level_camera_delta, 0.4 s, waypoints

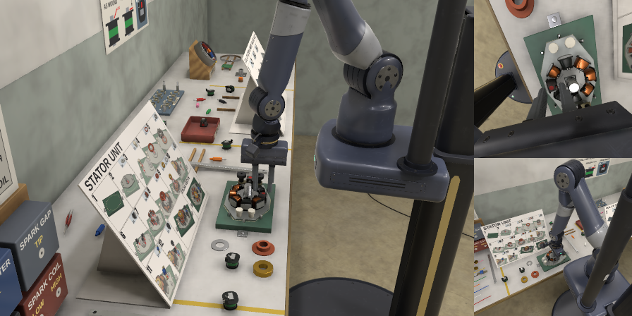R 76 613 1041, 0 100 -1, -99 0 11, 25. Base. Camera 1483, 1 46 89, 100 -2 0

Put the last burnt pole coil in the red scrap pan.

R501515499 B500500500
